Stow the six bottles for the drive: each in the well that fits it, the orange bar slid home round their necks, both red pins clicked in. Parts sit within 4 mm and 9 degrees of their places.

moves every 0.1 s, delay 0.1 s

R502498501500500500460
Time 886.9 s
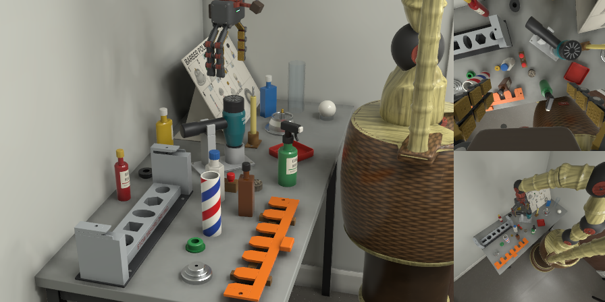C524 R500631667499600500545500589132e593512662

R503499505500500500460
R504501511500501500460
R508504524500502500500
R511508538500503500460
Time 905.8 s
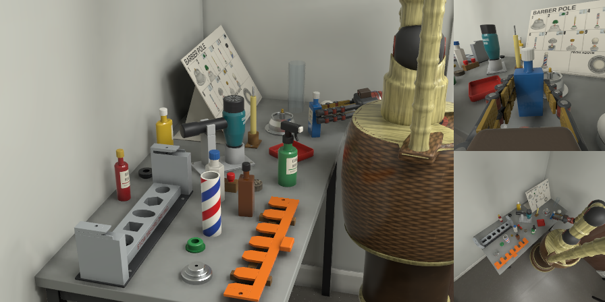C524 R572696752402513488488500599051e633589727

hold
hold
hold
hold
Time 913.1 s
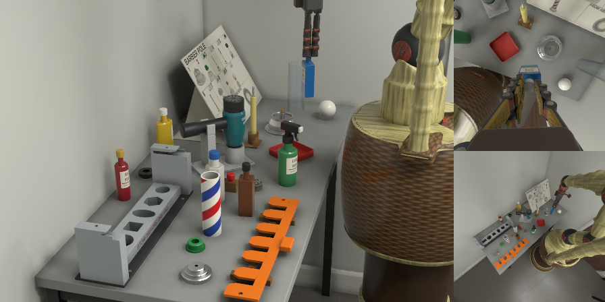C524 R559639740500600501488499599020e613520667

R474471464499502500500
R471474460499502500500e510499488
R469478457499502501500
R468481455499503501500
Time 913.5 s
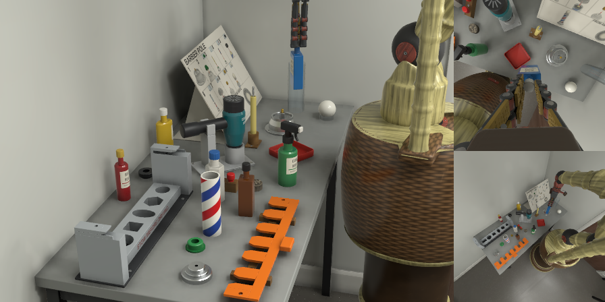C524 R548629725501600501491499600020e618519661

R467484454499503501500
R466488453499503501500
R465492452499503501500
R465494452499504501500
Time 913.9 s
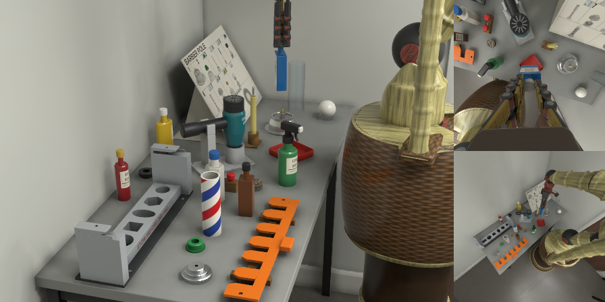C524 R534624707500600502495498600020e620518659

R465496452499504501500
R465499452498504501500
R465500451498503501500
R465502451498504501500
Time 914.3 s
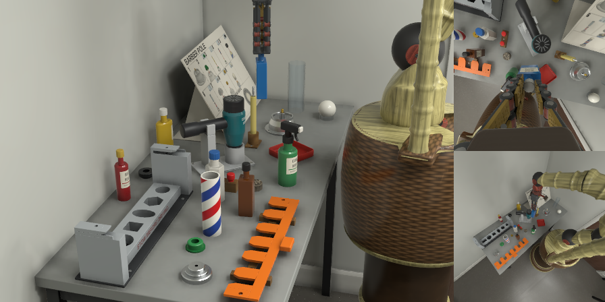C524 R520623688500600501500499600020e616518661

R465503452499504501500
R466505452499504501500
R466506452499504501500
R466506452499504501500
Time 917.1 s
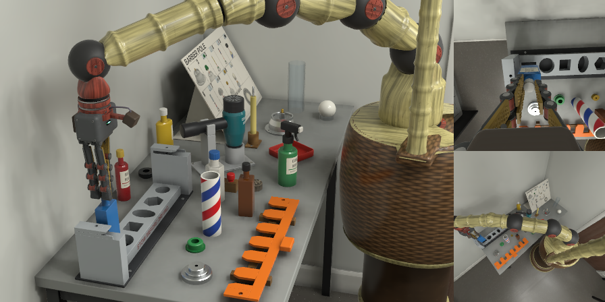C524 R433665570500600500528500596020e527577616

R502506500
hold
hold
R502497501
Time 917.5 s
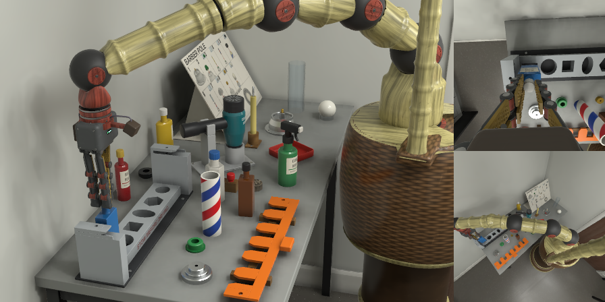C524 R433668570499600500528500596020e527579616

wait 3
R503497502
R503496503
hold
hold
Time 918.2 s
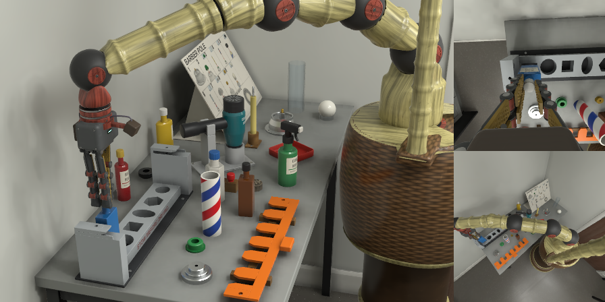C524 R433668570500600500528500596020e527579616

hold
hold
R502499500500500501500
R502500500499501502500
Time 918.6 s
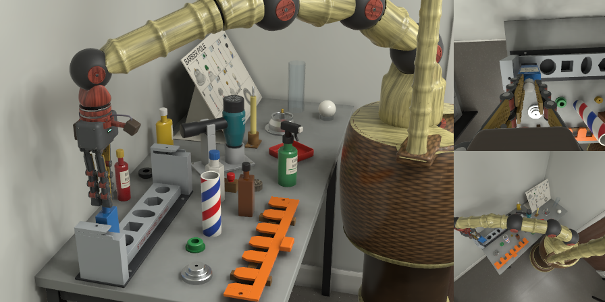C524 R433668570500600500528500596020e527579616

R502501500
R502502501
R502504501
R502504501
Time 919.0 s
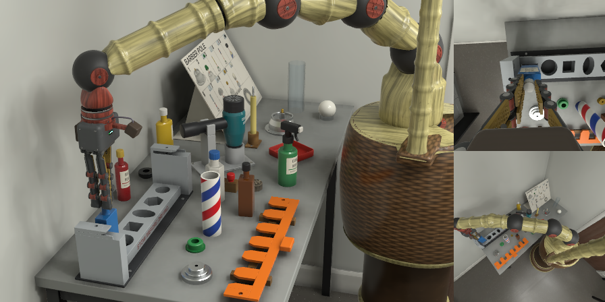C524 R433669570498600499529502596020e528578616

R502504500
R502503501
R502504501
R502503501
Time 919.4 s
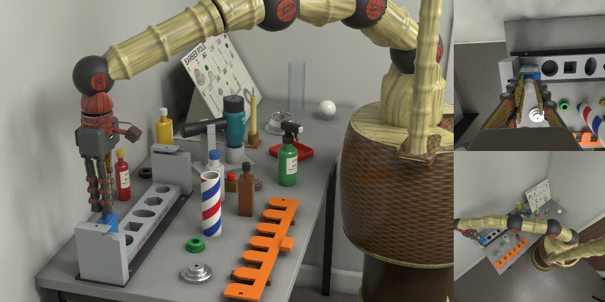C524 R433672570498600499529502596020e527579616

R502504501
R502503501
R502504501
R502503500
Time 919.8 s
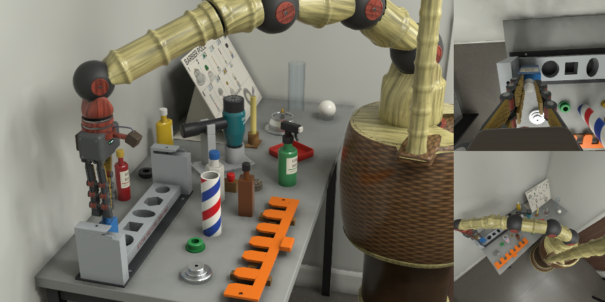C524 R432674570498600499529502596020e527581616

R502503500
R502503500
R502502501
hold
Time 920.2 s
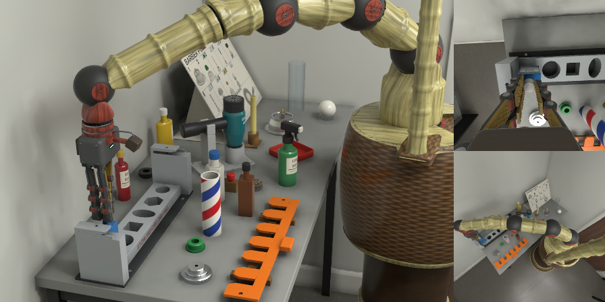C524 R432677570498600499529501596020e527582616

hold
R502498501
hold
hold
hold
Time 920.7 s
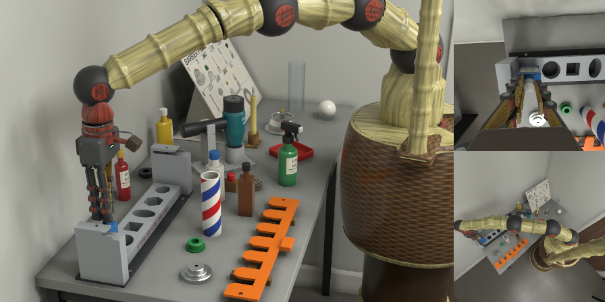C524 R432677570498600499529502596020e526582616

R502497501
hold
hold
hold
R502498501500500500512
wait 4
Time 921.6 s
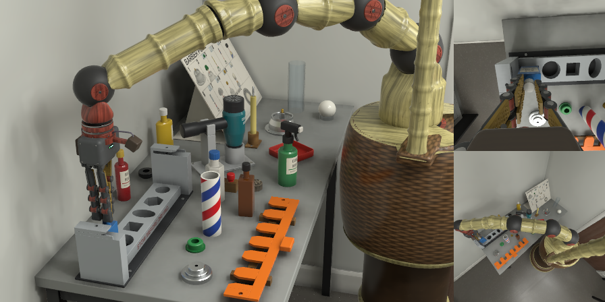C524 R432677570498600499529502596021e526582616

hold
hold
R502493501
R503487501500500500520
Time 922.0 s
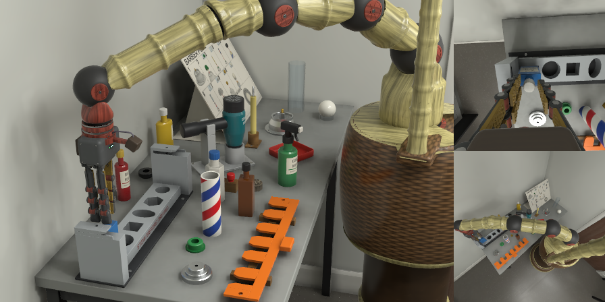C524 R432677570498600499529501596032e526582616

R506481503
R510478506
R521478515
R533480524500499500500
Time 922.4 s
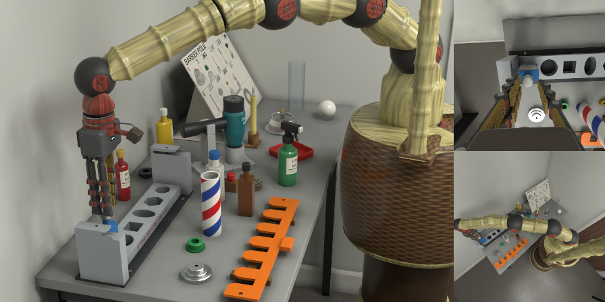C524 R434671571498600499529501596034e528577617

R544484532
R547487534500498500500
R548491535501498499500
R547493534501498499500
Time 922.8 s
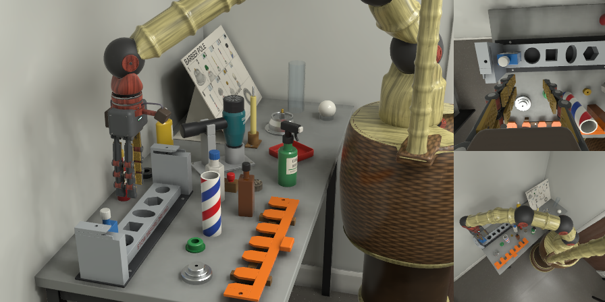C524 R449665582497600499528502596052e540558625

R547494534501498498500
R548494535501497498500
R548494536
R548494535501498499500
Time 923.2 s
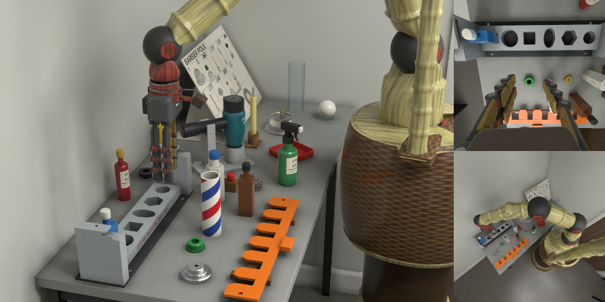C524 R467664596498600499525501597052e554544633

R548495535501498499500
R548496535501497499500
R547497535
R547498534500498498500
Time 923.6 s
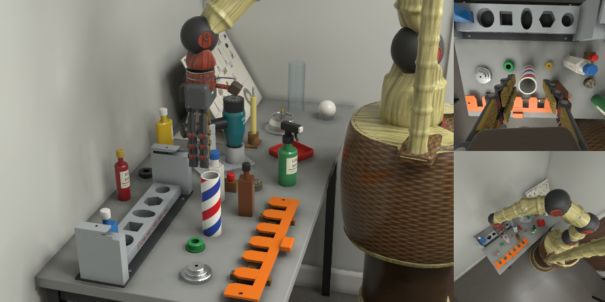C524 R486663610498600500522501598052e568534641

R545501533501498498500
R543503532
R534507525501499499500
R525510518
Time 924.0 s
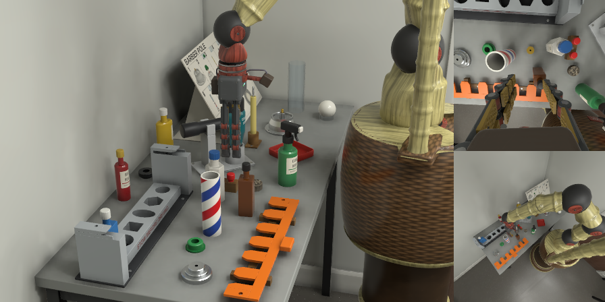C524 R504663623499600500519500598052e581528649

R513513509
R505511504
R502507501
hold
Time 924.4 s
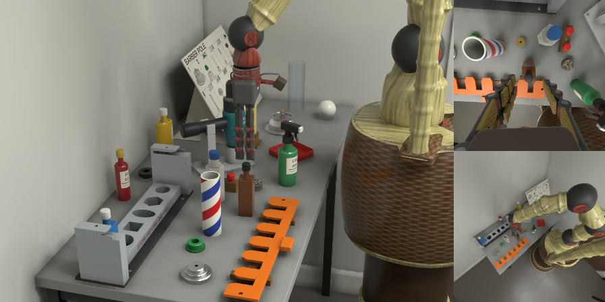C524 R510668628500600500519500598052e583528650

hold
hold
hold
hold
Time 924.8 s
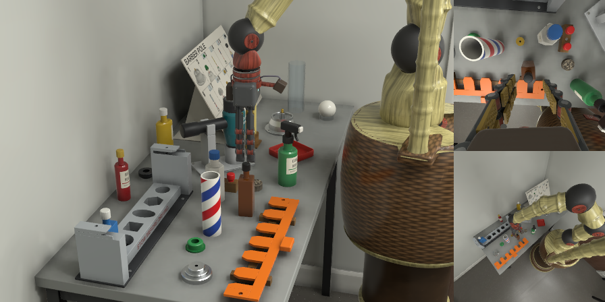C524 R510669628500600500519500598052e583528650

hold
R500499500
R500499500
hold
hold
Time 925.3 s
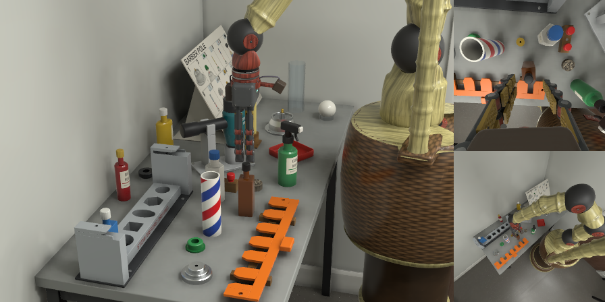C524 R510669628500600500519500598052e583529650

R500503500500500500483
R499509500
R499517499
R499520500499501501500
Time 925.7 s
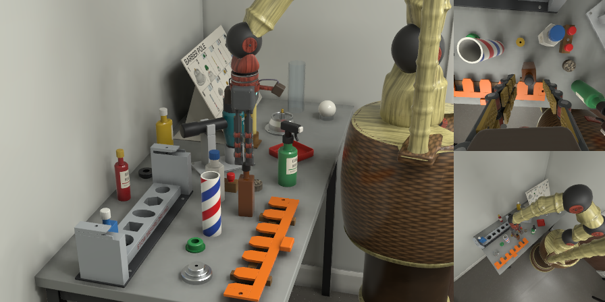C524 R509672628501600500519500598052e581529649

R501517500
R501510501
R502503500
hold
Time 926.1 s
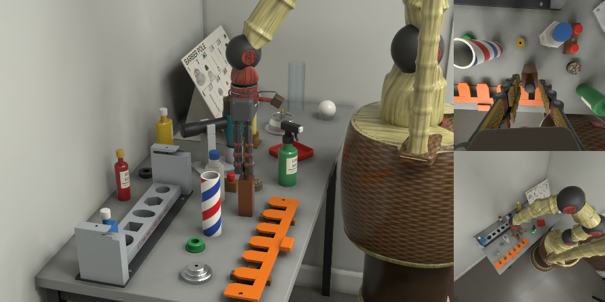C524 R509679627500600500520500598035e577532648

R501499500
R501499501500500500465
hold
hold
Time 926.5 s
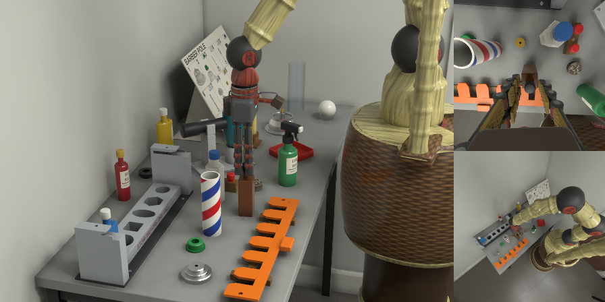C524 R509679627500600500520500598035e577533648

hold
hold
hold
hold
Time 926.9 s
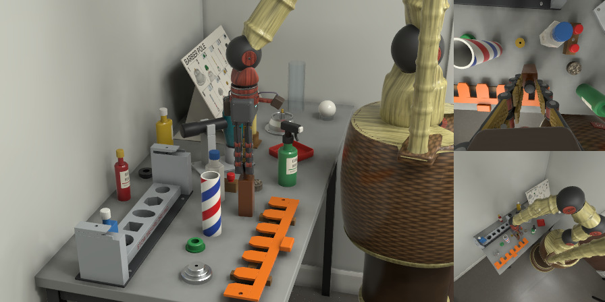C524 R509679627500600500520500598021e577533648

hold
hold
hold
hold
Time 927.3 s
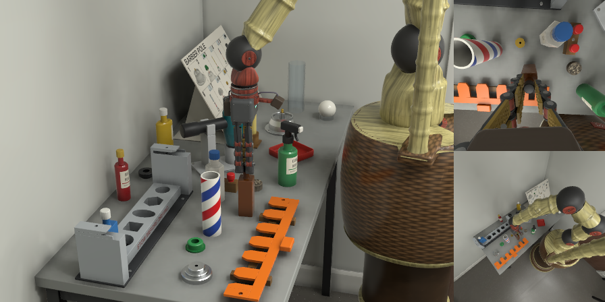C524 R509679627500600499520500598019e577533648

hold
R501491500
R501482500
R500466500
R500454500
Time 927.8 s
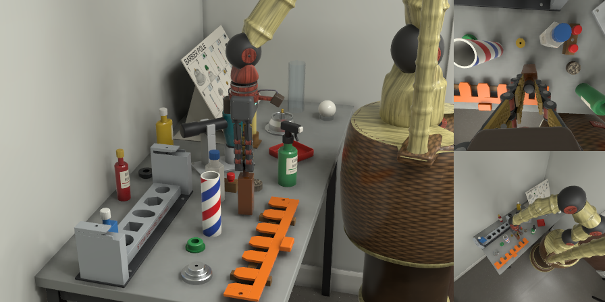C524 R509676627500600499520501598019e578531649

R496445498
R493443497
R488445495
R484449494
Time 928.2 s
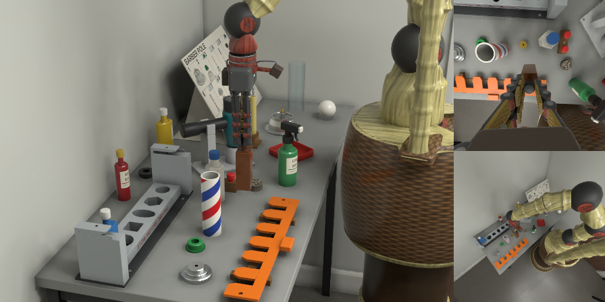C524 R507657627500600499520501598019e587525651

R480457492500501500500
R477464491
R473471489500501500500
R470478488500501501500
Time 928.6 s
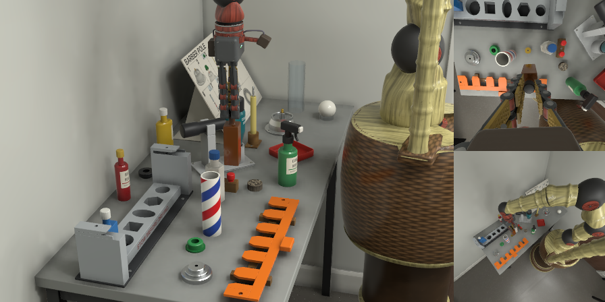C524 R499640624500600500520500598019e588522651

R465485486500502501500
R461492484499502501500
R456499482499502501500
R453506481499502501500
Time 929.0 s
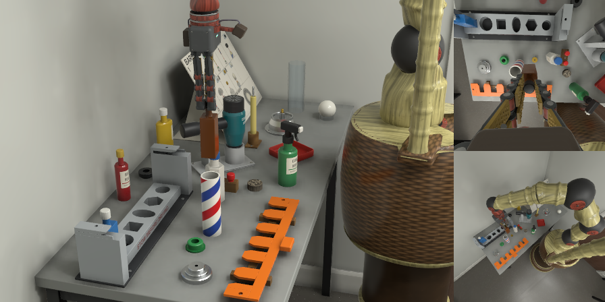C524 R485634618500600500523500597019e578524648

R451511481500503501500
R451514481500503502500
R452518481499502502500
R455521482499502502500
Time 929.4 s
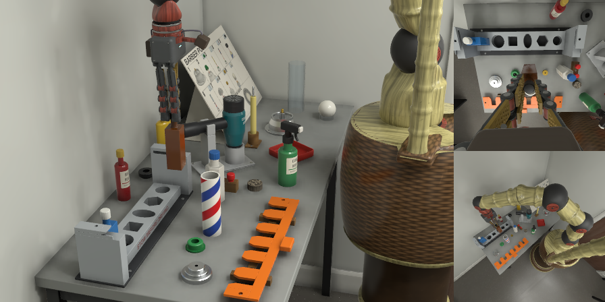C524 R465638610501600500526500597019e560534641

R459527484
R464531486499502502500
R472536489
R480538493
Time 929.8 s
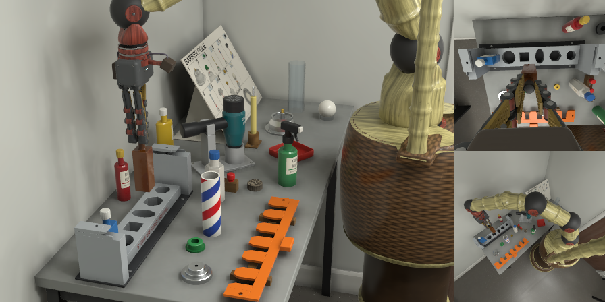C524 R448649603500600499528501596019e544547636

R490538496
R496534499500500501500
R500524500
R501514501
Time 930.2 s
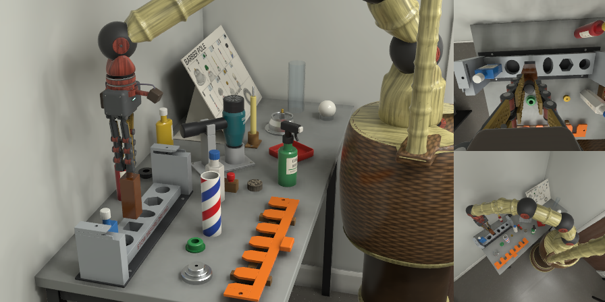C524 R441665601499600499529502596019e536557633

R502505501
hold
hold
hold
